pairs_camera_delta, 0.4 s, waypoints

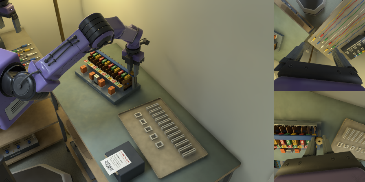R -18 -92 1373, 0 72 69, 83 38 -40, 24. L -630 -316 1412, 0 72 69, -92 -28 29, 94. Base. Camera 1018, 0 -72 -69

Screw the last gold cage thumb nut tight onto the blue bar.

R: position x=+0 y=+0 z=+0 rotation rx=-0.1 ry=+41.6 rz=+39.9 grip=-4 | L: position x=+0 y=+0 z=+1 | base forward=+0 left=+0 turn_left=+0.0
